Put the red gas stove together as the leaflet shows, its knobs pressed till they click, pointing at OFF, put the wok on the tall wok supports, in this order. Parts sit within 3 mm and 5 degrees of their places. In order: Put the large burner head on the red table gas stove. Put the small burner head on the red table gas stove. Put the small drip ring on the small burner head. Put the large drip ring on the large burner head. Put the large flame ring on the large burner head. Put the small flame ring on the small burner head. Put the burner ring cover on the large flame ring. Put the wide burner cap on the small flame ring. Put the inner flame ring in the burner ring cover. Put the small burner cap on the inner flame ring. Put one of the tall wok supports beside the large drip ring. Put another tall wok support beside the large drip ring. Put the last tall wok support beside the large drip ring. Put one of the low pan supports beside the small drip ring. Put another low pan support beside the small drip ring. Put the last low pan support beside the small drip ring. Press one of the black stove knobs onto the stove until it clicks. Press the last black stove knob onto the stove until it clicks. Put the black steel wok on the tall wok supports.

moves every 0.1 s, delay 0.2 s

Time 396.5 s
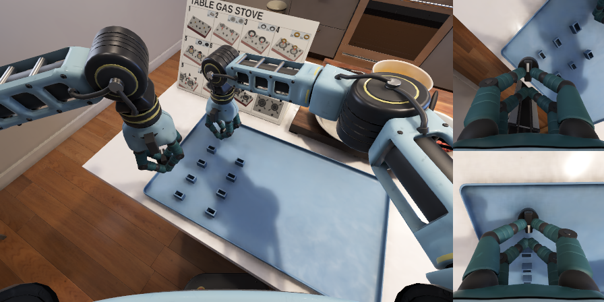C555 R499622355500600500588500453005t518490629i519511631m481504631r481495630e557555306 L468593310500600500594500534005t519509630i519489630m481495630r481504630e396552289 E500555

hold
hold
R501489498500503500500
R502478498500508500500
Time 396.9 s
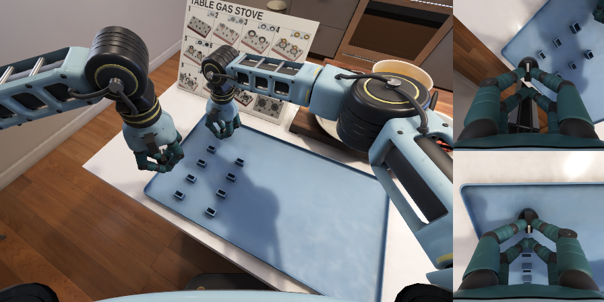C555 R499622355500600500588500453005t518490629i519511631m481504631r481495630e557555306 L468593310500600500594500534005t519509630i519489630m481495630r481504630e396552289 E500555

R503462498500519500500
R506451498500530500500
R512443498500539500500
R518438498500545500500
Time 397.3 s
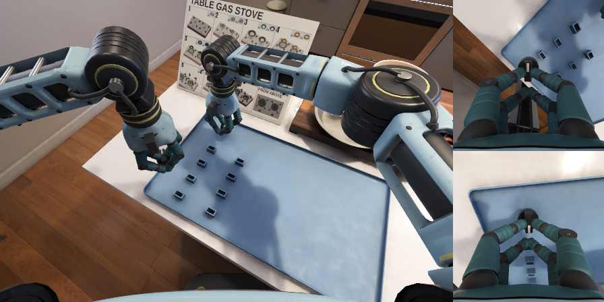C555 R499615354500600500582500443005t518490629i519511631m481504631r481495630e558553306 L468593310500600500594500534005t519509630i519489630m481495630r481504630e396552289 E500555

R527438498500548500500
R536440498500550500500 Li501544460
R545446497500550501500e536473492
R553453497500550502500e543475488
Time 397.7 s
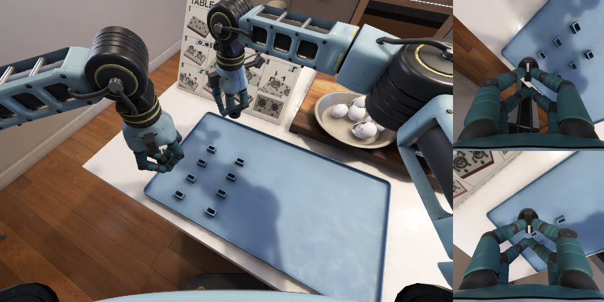C555 R505596354500600501546501411005t518490629i519511631m481504631r481495630e563544306 L468593310500600500594500534005t519509630i519489630m481495630r481504630e396552289 E500555

R559461497501548505500
R564468496503546507500
R567476496503544507500
R569481496503543506500t500527483i500457463
